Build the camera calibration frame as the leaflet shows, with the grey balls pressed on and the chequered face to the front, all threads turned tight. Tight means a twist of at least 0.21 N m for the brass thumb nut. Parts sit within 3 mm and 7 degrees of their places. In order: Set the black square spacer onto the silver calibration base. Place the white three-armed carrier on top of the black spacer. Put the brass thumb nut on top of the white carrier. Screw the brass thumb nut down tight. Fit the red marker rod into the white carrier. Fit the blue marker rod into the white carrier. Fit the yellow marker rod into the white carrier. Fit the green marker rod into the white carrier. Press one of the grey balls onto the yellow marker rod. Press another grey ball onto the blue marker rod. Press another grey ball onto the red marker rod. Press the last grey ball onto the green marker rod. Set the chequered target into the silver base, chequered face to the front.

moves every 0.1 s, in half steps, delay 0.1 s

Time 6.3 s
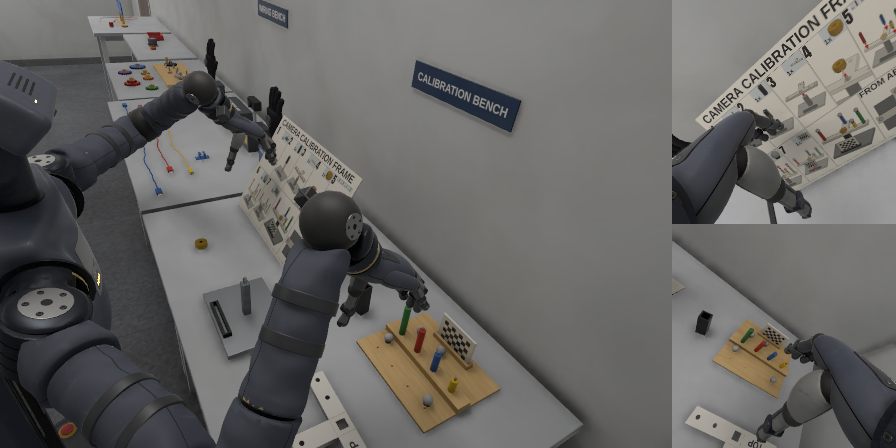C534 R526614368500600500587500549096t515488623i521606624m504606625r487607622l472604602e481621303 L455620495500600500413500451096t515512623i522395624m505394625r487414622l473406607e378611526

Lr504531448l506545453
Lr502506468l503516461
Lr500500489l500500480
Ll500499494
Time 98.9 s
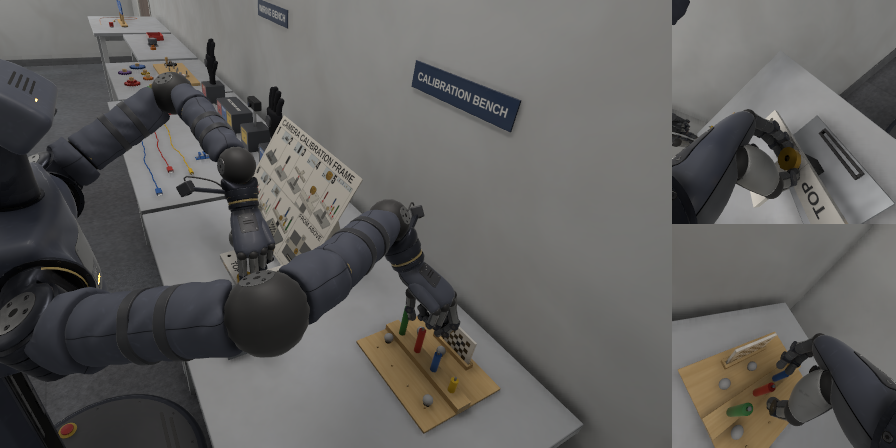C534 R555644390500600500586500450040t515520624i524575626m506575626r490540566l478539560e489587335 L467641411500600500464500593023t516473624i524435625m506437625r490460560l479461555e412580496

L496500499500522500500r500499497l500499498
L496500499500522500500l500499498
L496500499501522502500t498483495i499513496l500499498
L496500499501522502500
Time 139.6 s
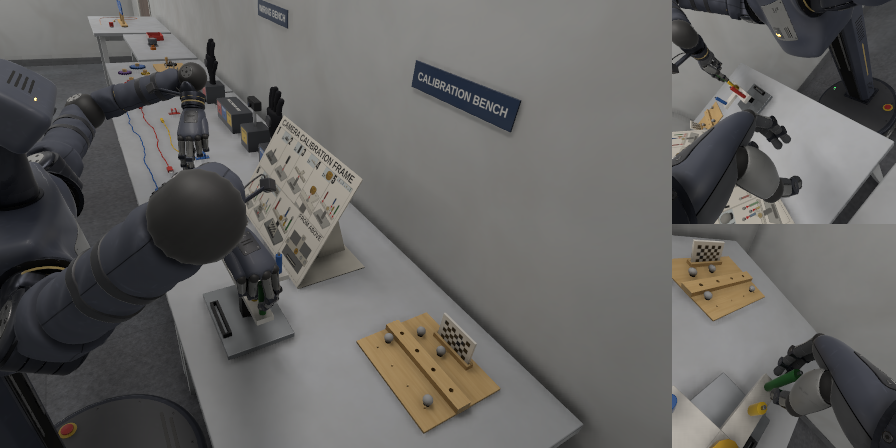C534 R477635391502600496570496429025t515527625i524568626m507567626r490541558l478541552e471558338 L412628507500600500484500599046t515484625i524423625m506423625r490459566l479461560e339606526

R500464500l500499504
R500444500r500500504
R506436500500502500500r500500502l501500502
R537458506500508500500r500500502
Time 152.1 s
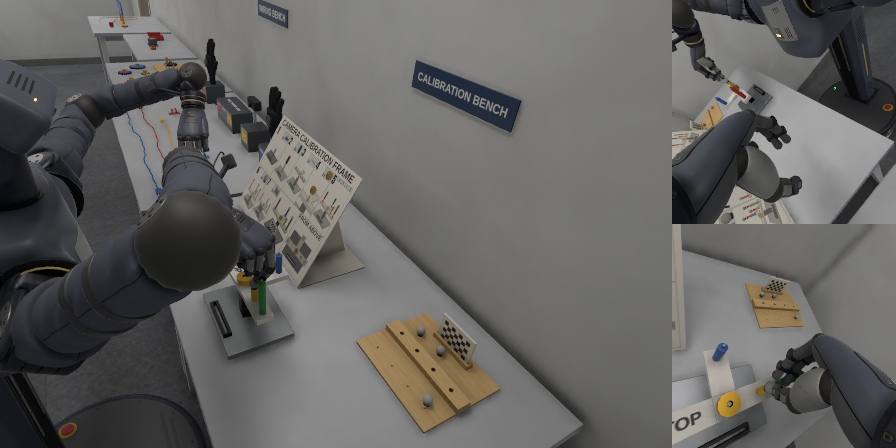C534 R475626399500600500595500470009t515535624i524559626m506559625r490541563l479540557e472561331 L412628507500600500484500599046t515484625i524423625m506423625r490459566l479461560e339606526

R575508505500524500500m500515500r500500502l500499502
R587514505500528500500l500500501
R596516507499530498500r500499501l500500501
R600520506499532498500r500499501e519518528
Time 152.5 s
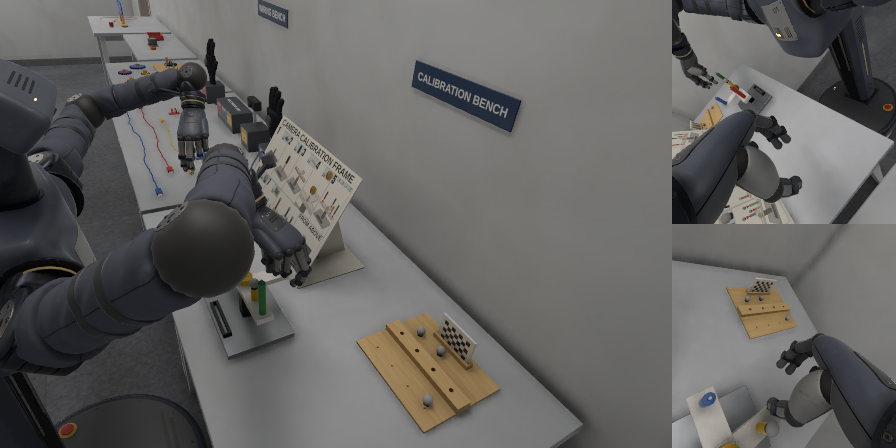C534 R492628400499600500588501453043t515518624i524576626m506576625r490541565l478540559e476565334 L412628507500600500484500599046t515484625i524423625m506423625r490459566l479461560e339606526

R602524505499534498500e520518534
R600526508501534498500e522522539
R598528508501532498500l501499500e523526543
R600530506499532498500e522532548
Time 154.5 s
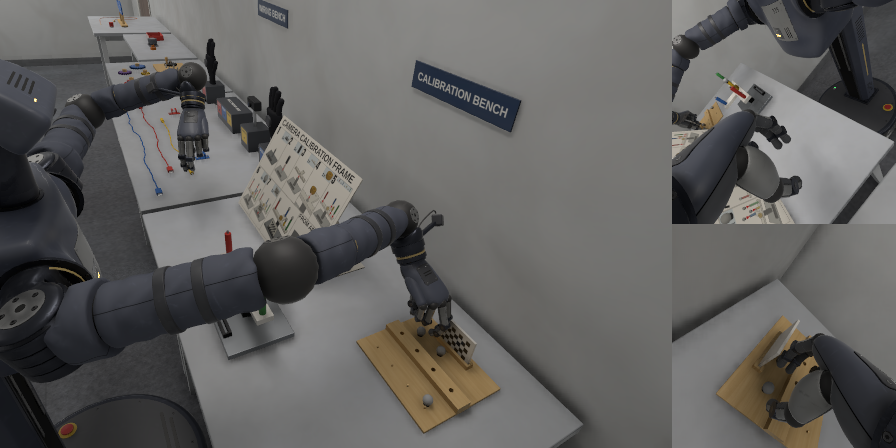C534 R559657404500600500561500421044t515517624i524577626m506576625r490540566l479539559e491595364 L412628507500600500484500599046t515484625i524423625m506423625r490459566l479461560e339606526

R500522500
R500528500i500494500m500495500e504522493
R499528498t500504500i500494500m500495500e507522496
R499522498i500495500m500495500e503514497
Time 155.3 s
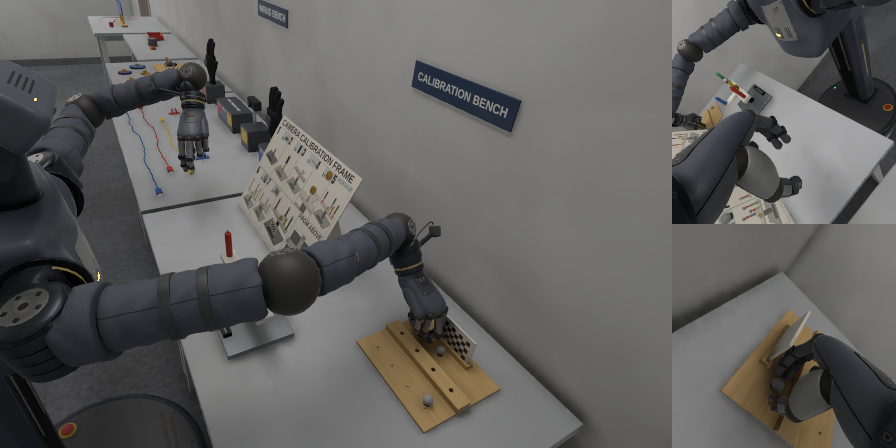C534 R560664404500600500561500421021t516527624i524561626m506563626r490540566l479539559e492600364 L412628507500600500484500599046t515484625i524423625m506423625r490459566l479461560e339606526

Rt499504500i500494500m500495500
Rt500504500i500494500m500495500
Rt500505500i500493500m500494500
Rt500499500i500499499m500494500
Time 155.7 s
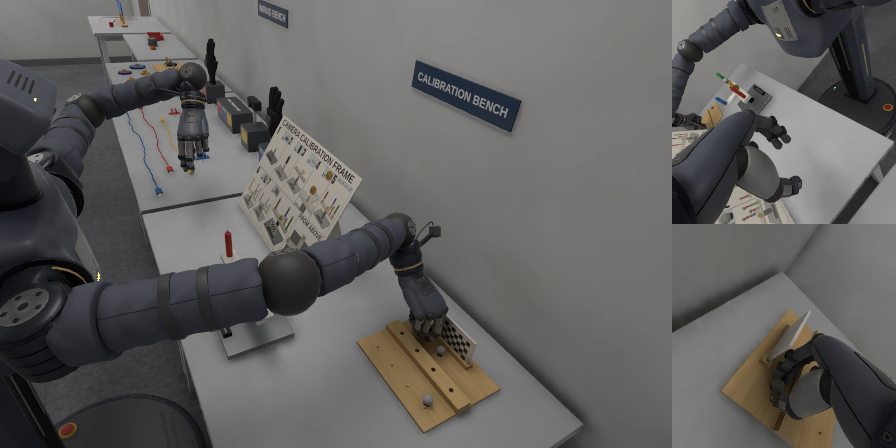C534 R560664404500600500561500421012t515530625i524556627m506557626r490540566l479539559e492600364 L412628507500600500484500599046t515484625i524423625m506423625r490459566l479461560e339606526

Rt500499500m500494500
Rt501509498i499493498m500498498
Rt502516496i498491498m500497497r500500497l500500498
Rl501500497
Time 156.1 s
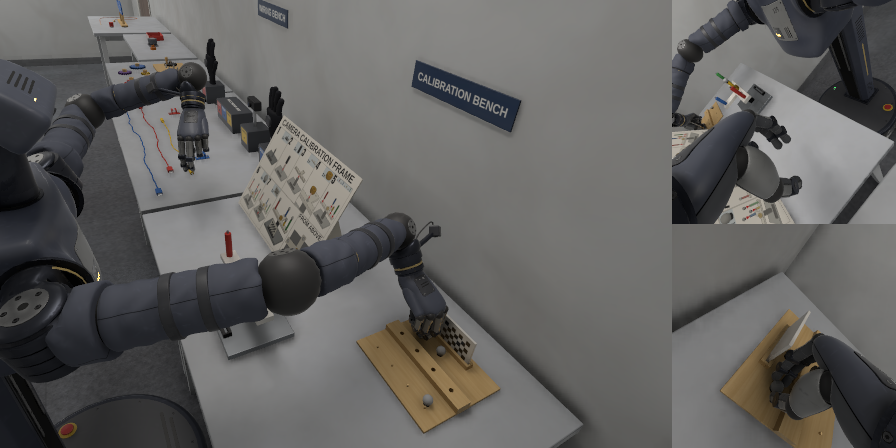C534 R560663404500600500561500421010t515530625i525554626m506555625r490540565l479539559e492600364 L412628507500600500484500599046t515484625i524423625m506423625r490459566l479461560e339606526

Rt502515496i498491497m500496498r500500497
Rr500500497l501500497
Rt502515496m500495498r500500497
Rt503518495i496490496m499494497r500500497l500500498
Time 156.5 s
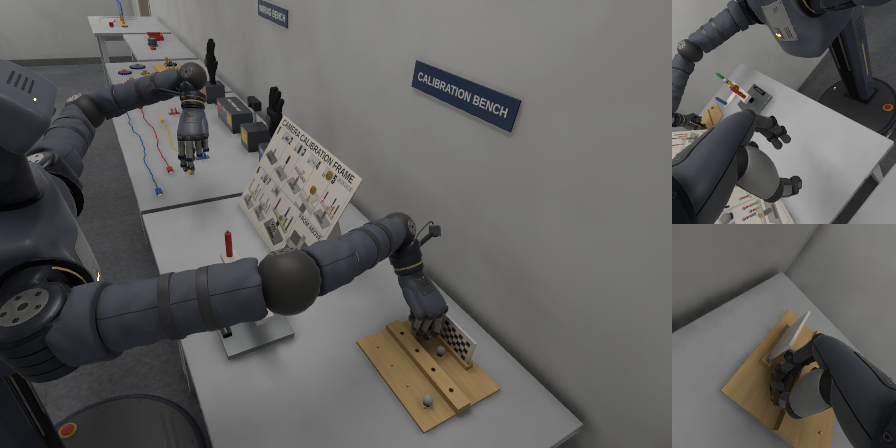C534 R559663404500600500561500421009t514531625i525553626m507555625r491540561l480539555e492600364 L412628507500600500484500599046t515484625i524423625m506423625r490459566l479461560e339606526

R500496500t503519494i496489496m499493497r500500497l500500498
R498490501l500501498
R492478500500498500500i497488495r499501498
R480466504500496500500t503513496i497490496m500496497l500501499
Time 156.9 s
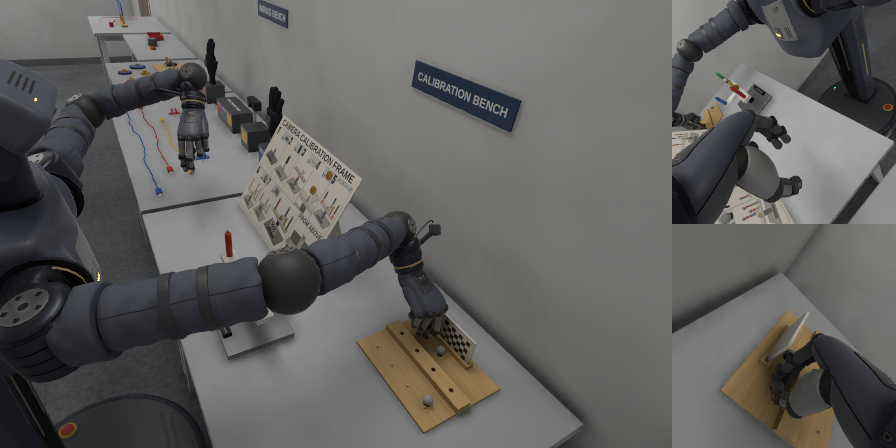C534 R559661404500600500562500421008t514531624i525554626m506555625r491540558l479540553e492599363 L412628507500600500484500599046t515484625i524423625m506423625r490459566l479461560e339606526

R461458508500494500500l500501499
R441454511500492500500m500496498r500501499
R423450515500488500500l500501499e489448464
R410448519500486500500t503516495m500495498r500501499
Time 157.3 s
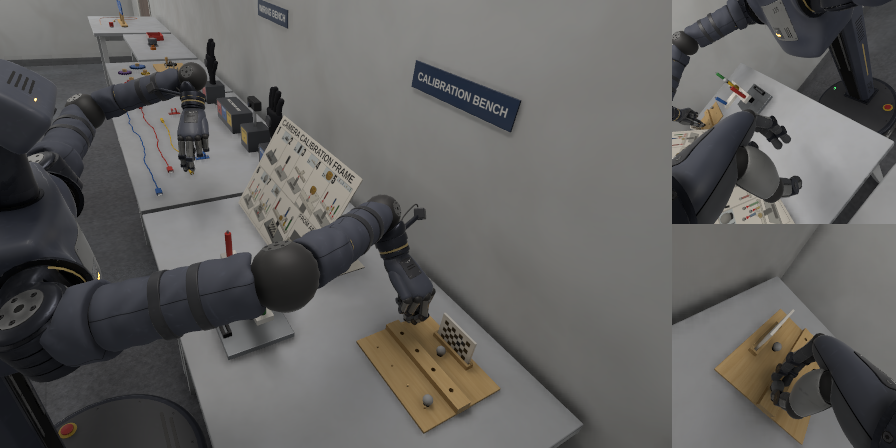C534 R547652407500600500567500425009t514531624i524554626m506555625r490541557l479541552e491590356 L412628507500600500484500599046t515484625i524423625m506423625r490459566l479461560e339606526

R404448520500486500500t504517495i497489496r500502499l500501499
R402448521501488502500t504519494i497488495m499493497
R402450521501488502500
R399452519501486502500i497487495m500494497e481458491
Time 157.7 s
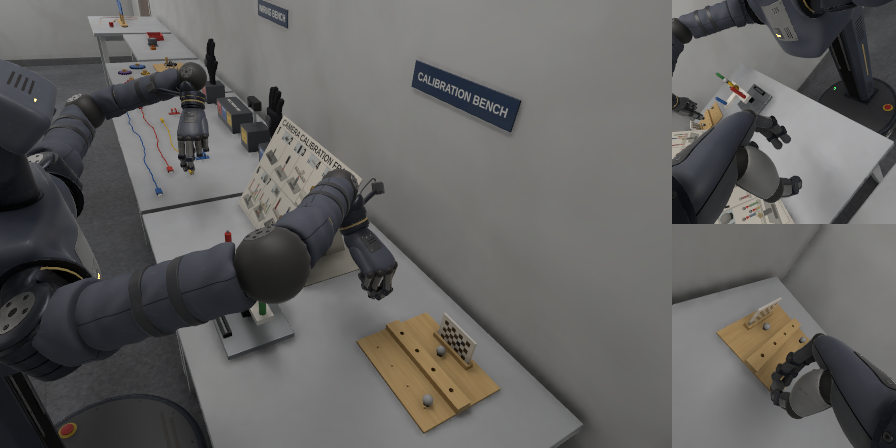C534 R526641411501600500574500432008t514531624i524554626m506554625r490543556l478542551e487581351 L412628507500600500484500599046t515484625i524423625m506423625r490459566l479461560e339606526

R399454519499486502500e479456498
R398454522499486502500e469444507
R398456522501486502500e464440513
R398458522501488502500e455436516
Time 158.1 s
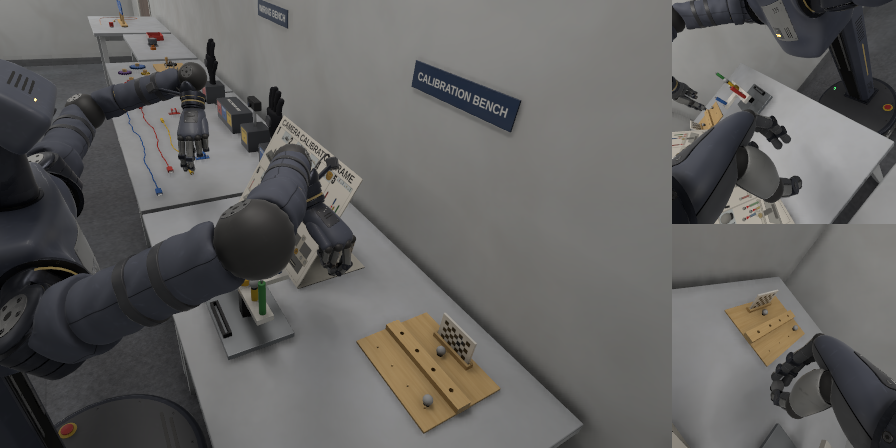C534 R505631416501600500580500440009t514531624i524554626m507555625r490543556l478542551e481570351 L412628507500600500484500599046t515484625i524423625m506423625r490459566l479461560e339606526

R408464519499488502500e460446518
R420472518498490501500e468462518
R434482516501492502500t504516495i497488495m499496498e471468515
R449492511501494502500t504514496i497489496e469468514
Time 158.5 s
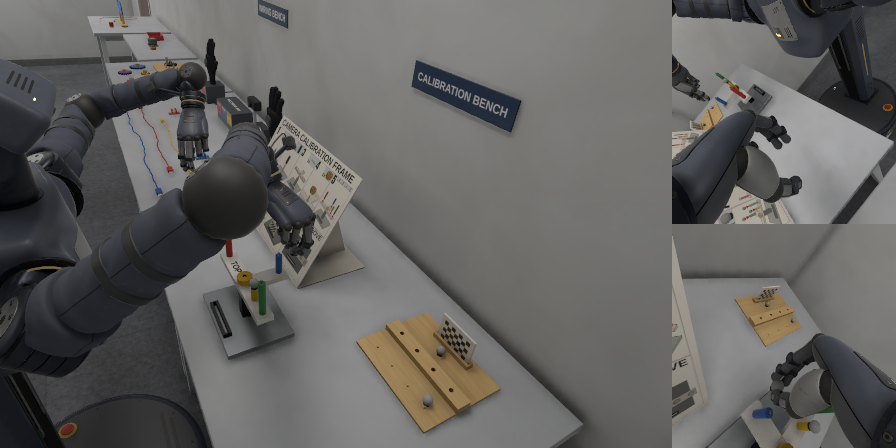C534 R487625419500600500585500447009t514531624i524554626m506555625r490543556l478542551e473560355 L412628507500600500484500599046t515484625i524423625m506423625r490459566l479461560e339606526

R467498508m500497499e478478511
R480504504500496500500m500497499e490492507
R492506502
hold
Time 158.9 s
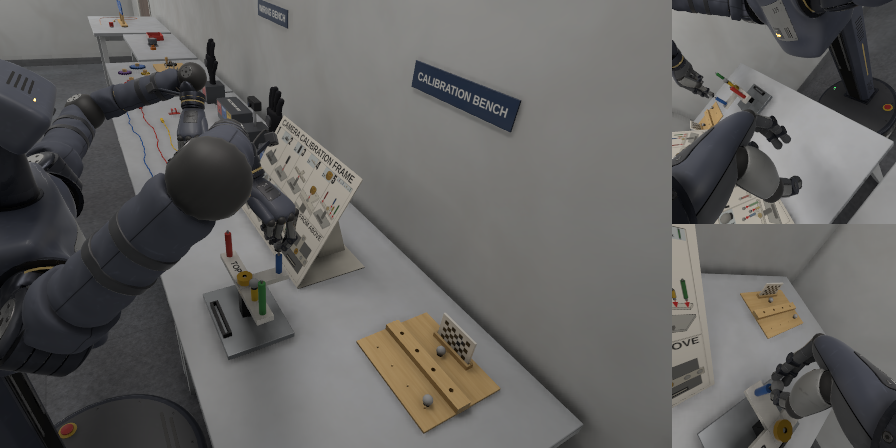C534 R482625421500600500586500449009t515531624i524554627m506555625r490543556l478542551e470557357 L412628507500600500484500599046t515484625i524423625m506423625r490459566l479461560e339606526

R500500500
hold
hold
R503500497
R507500496
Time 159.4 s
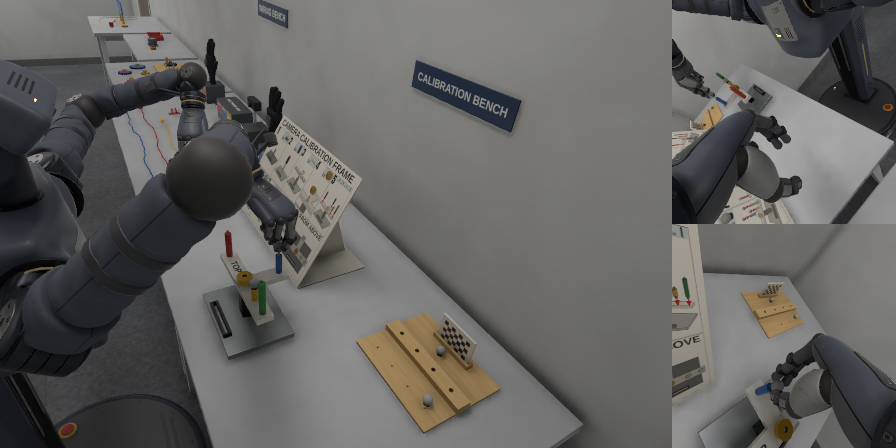C534 R482625421500600500586500449009t515531624i524554627m506555625r490543556l478542551e470557356 L412628507500600500484500599046t515484625i524423625m506423625r490459566l479461560e339606526

R505502496t504516496i497487495m500496498
R502504499t504516495
R500508500
R500510500
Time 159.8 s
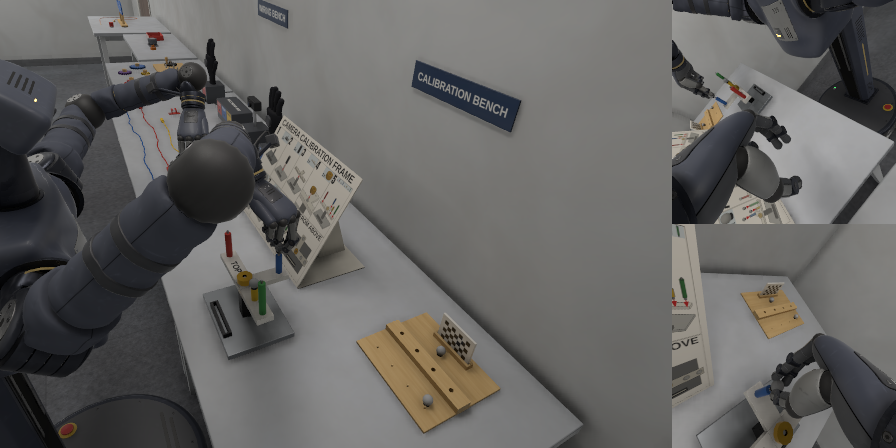C534 R483626420500600500586500449009t515531625i524554627m506555625r490543556l478542551e471558356 L412628507500600500484500599046t515484625i524423625m506423625r490459566l479461560e339606526

R499510498
R499508498t504517495i497486494
R500504500m499495498
R500502500
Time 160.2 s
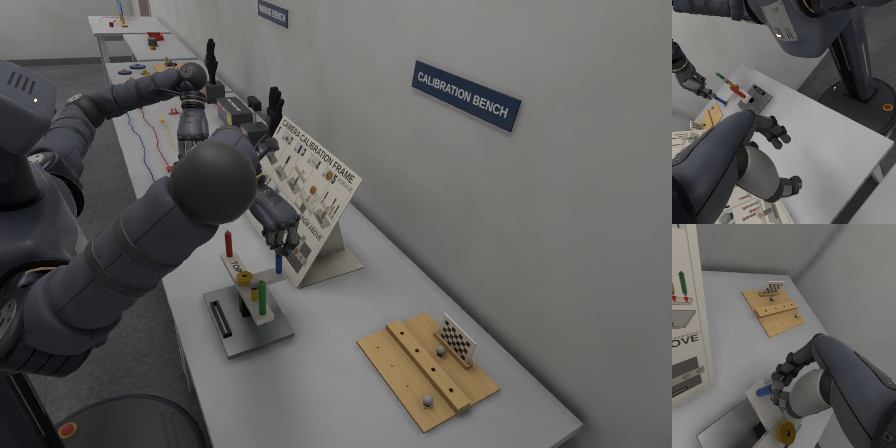C534 R483628420500600500586500449008t515531625i524554626m506555625r490543556l478542551e471558357 L412628507500600500484500599046t515484625i524423625m506423625r490459566l479461560e339606526

Rt504518494
hold
Rt503514496i497490496m500497499
R500502500t501505499i499496499m500499500
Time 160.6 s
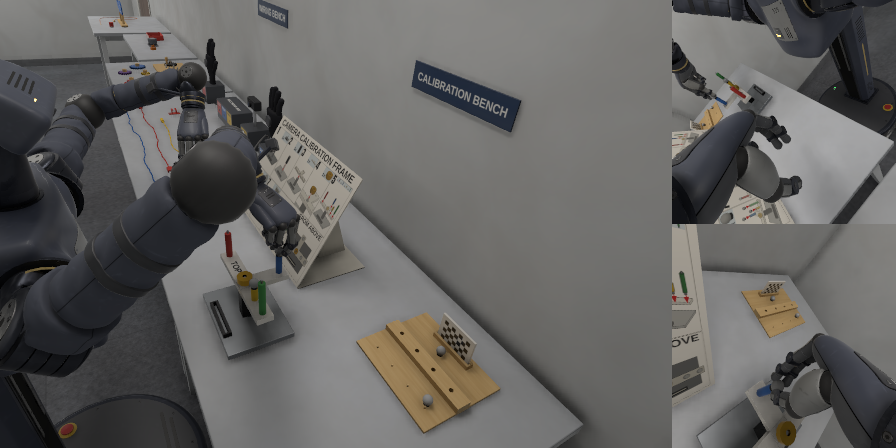C534 R483628420500600500586500449008t515531624i524554626m505555625r490543556l478542551e471558357 L412628507500600500484500599046t515484625i524423625m506423625r490459566l479461560e339606526

R500504500t500499500i500501500m500501500
Rt500498500i500502500m500502500
R500502500t500497500i500503500m500503500
Rt500496500i500504500m500505500
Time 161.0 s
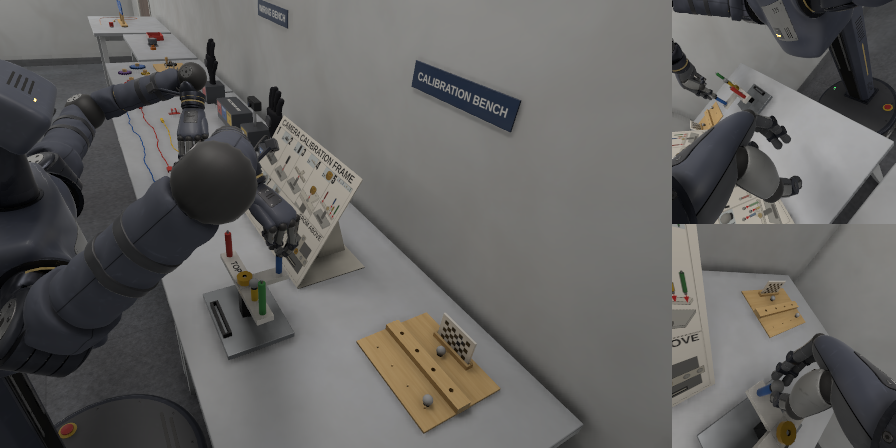C534 R483628420500600500586500449014t514528625i524556627m505557626r490543556l478542551e471558357 L412628507500600500484500599046t515484625i524423625m506423625r490459566l479461560e339606526

Rt501495500i499511499m500508500r500500503l500498504
R500498500t501498500i499509499r500499504l500499503
R500496500t501503500i500505499m501504500r500498507l501498506
R498492501r500499504l500500503
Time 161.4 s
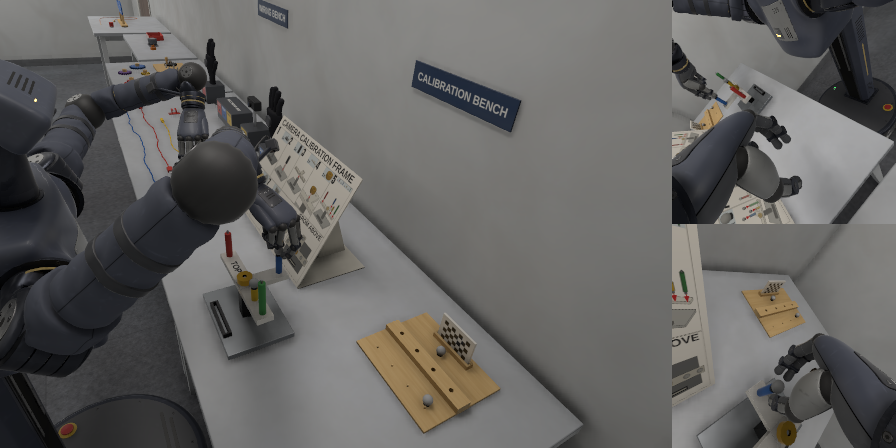C534 R483628420500600500586500449025t515525625i524566625m506564626r490541561l478540555e471558357 L412628507500600500484500599046t515484625i524423625m506423625r490459566l479461560e339606526

R496490501r499501503l500500503
R494488502r500500502l500500502
R494488500r500500502
hold
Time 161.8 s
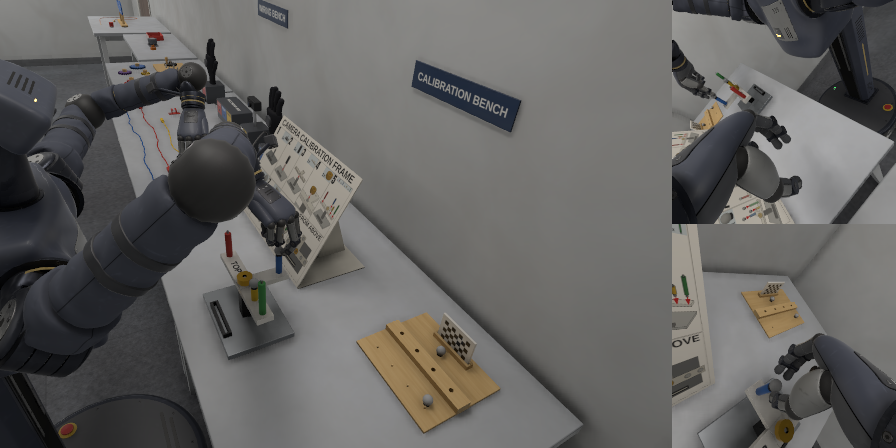C534 R482626420500600500586500449022t515528625i524565625m506565626r490541564l478540558e471557357 L412628507500600500484500599046t515484625i524423625m506423625r490459566l479461560e339606526

Rr500499501l501500501
R500500500r500499501
Rr500499501
Rt500505500i500496500m500495500l500499501
R500498500t500506500
Rt500506500i500495500m500494500
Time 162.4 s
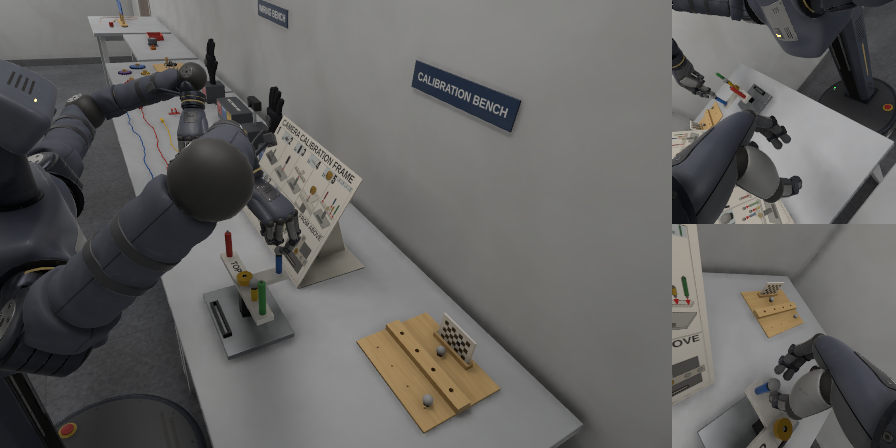C534 R482626420500600500586500449018t515530625i524563625m506562626r490540566l479539560e471557357 L412628507500600500484500599046t515484625i524423625m506423625r490459566l479461560e339606526

Rt500506500i500495500m500494500
Rt500506500i500495500m500494500
Rt500506500i500495500m500494500
R500502500t499506500i500495500m500495500
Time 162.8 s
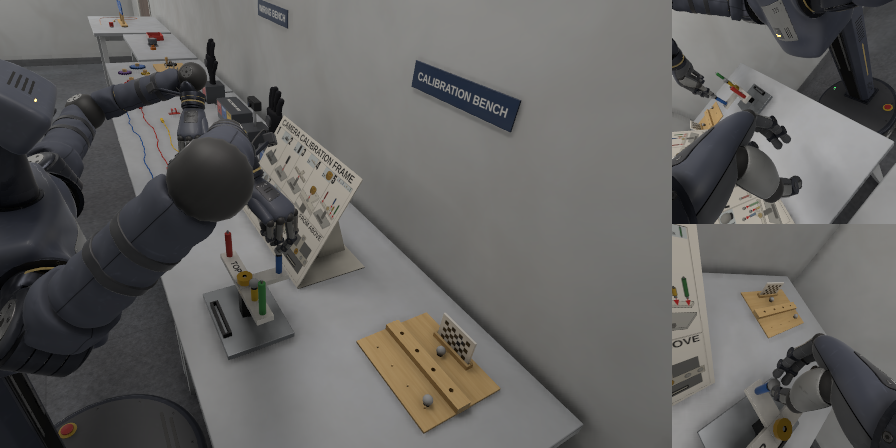C534 R482625420500600500586500449003t516538625i524557625m506555626r490540566l479539560e470557356 L412628507500600500484500599046t515484625i524423625m506423625r490459566l479461560e339606526

R500504500i500495500
R500508500t500505498i499498499m500498498
R500512500t501512496i498496498m499494497r500501498l500501498
R500516500t501512495i499496498r500500497l501500497
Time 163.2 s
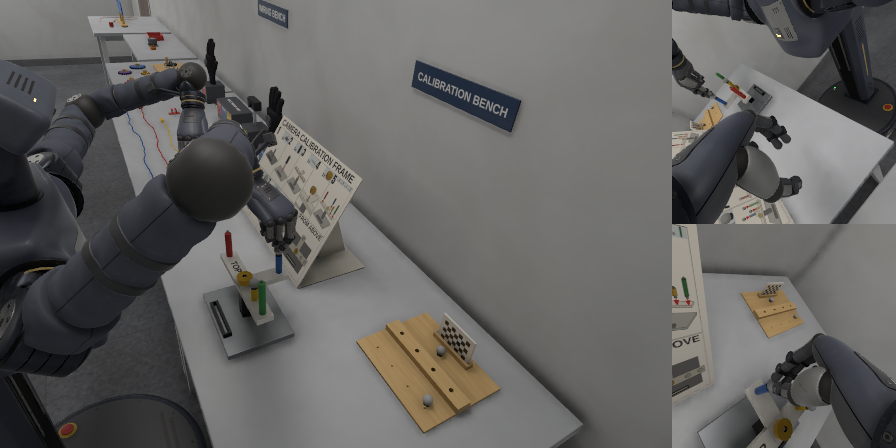C534 R482626420500600500586500449000t516542625i524552625m506551625r490540566l479539560e471558357 L412628507500600500484500599046t515484625i524423625m506423625r490459566l479461560e339606526

R500518500t500508497i499497499m500496499r500500497l501500497
R500522500r500500498l500501498
R502522499t500507498i499496499
R502524499
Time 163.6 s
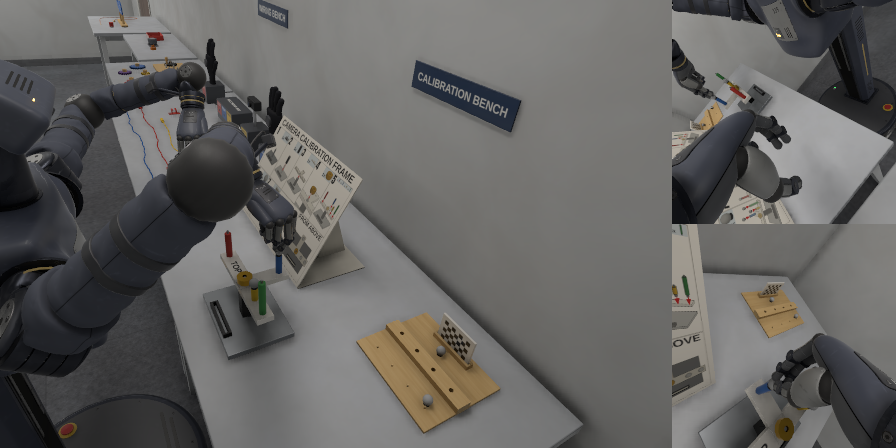C534 R482626421501600501586499449000t516543624i524555626m506549624r490540562l479540556e471558357 L412628507501600500484500599046t515484625i524423625m506423625r490459566l479461560e339606526

hold
hold
hold
R504514499t500504499i499497499m500499500
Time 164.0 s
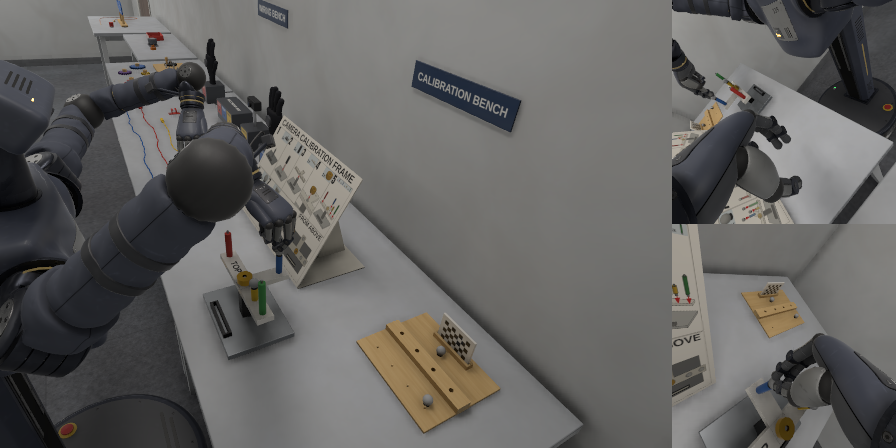C534 R481626421501600501586499449000t516543624i524555626m506549624r490540562l478540556e471558357 L412628507501600500484500599046t515484625i524423625m506423625r490459566l479461560e339606526

R502504499t500500499i500501500m500500501
R502490499t500498500i500502500m500501500
R504478499t500497500i500503500m500503499
R514470490t499495500i500505500m500507499r500500501
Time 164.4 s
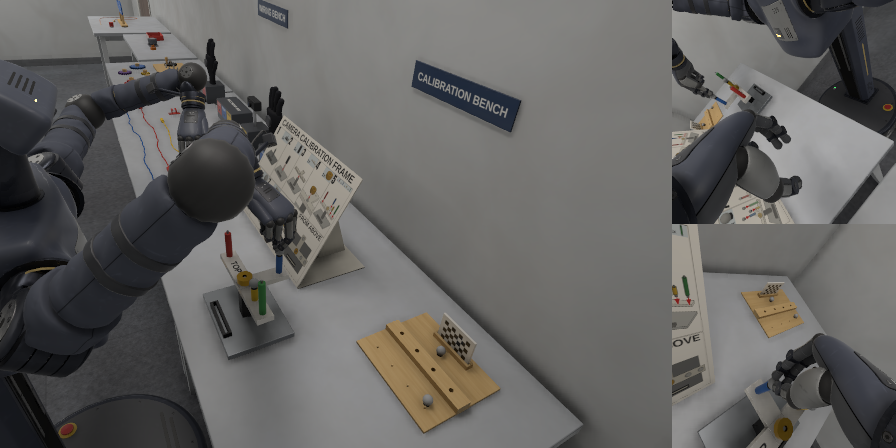C534 R482624421500600500586500449000t517541624i524557626m506550624r490540562l478540556e470557356 L413628507500600500484500599046t515484625i524423625m506423625r490459566l479461560e339606526

R525474478t499486500i500512499m501516500r500500502l500500502
R545488464t499479500i500519499m500522501e506502458
R563504452t499482500i500515500m500519501r500500502e514510448
R577516444r500500502l500500501e522522439
